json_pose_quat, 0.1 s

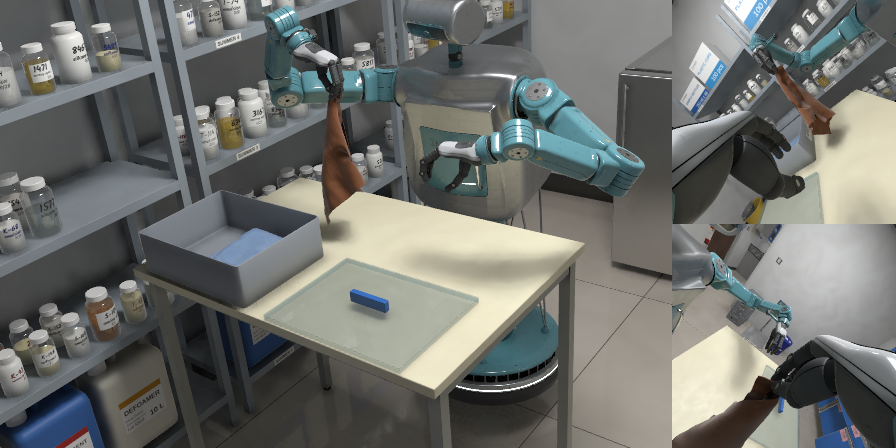R 460 -135 388, 2 21 -98, 12 97 21, 0, tips 19 46 122, 24 54 125, 5 48 122. L 483 175 221, 12 -48 -87, -20 84 -50, 39, tips 15 -20 125, 22 -74 126, 4 -74 126. Base. Camera 1858 1116 953, -66 -61 -44, -63 76 -12
{"right": {"position": [0.460, -0.135, 0.388], "rotation": [0.006, 0.059, 0.993, 0.104], "gripper": 0.000, "thumb": [0.019, 0.046, 0.122], "index": [0.024, 0.054, 0.125], "middle": [0.005, 0.048, 0.122]}, "left": {"position": [0.483, 0.175, 0.221], "rotation": [0.030, -0.114, 0.960, -0.255], "gripper": 0.039, "thumb": [0.015, -0.020, 0.125], "index": [0.022, -0.074, 0.126], "middle": [0.004, -0.074, 0.126]}, "base": [0.000, 0.000, 0.000]}

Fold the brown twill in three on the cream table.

{"right": {"position": [0.460, -0.133, 0.388], "rotation": [0.001, 0.007, 0.994, 0.105], "thumb": [0.019, 0.066, 0.112], "index": [0.019, 0.035, 0.116], "middle": [0.005, 0.045, 0.120]}, "left": {"gripper": 0.040}}
